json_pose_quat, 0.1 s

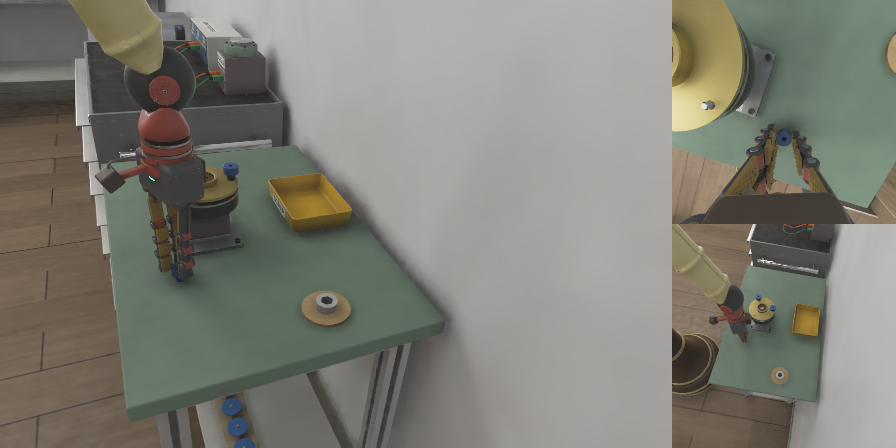R 591 120 36, -1 0 -100, 56 -83 0, 22. Camera 662 -508 507, 22 81 -54, 97 -21 9
{"arm": {"position": [0.591, 0.120, 0.036], "rotation": [0.002, -0.956, -0.293, 0.003], "gripper": 0.022}}

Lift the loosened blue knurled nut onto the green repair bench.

{"arm": {"gripper": 0.038}}
